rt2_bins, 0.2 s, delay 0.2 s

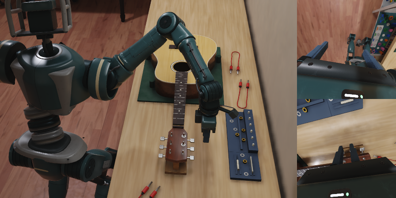R -59 -631 129, -1 0 -100, -98 -20 0, 21. L 308 281 344, 0 0 -100, 0 -100 0, 110. Base. Camera -1027 -720 1119, 73 23 -65, 28 -96 -2

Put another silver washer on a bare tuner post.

0 138 98 114 127 128 132 207 128 128 128 128 128 128 0 128 128 128
